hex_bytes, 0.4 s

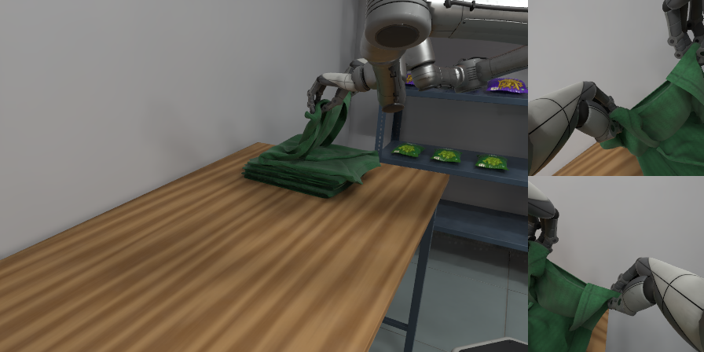R 263 214 1283, -42 87 25, -75 -49 45, 0, tips 17 43 135, 25 60 136, 7 58 137, -11 52 131. L 156 236 1135, -39 87 29, 70 49 -53, 1, tips 18 -46 132, 25 -63 135, 7 -63 136, -11 -56 132. Base. Camera 475, 0 36 93, 100 0 0

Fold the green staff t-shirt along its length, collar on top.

7F977A8447DF7F77FDFEE80080080080080080080080080080080080080587D84F8298047FFFFF80080C805800800800800800800800800800800800800
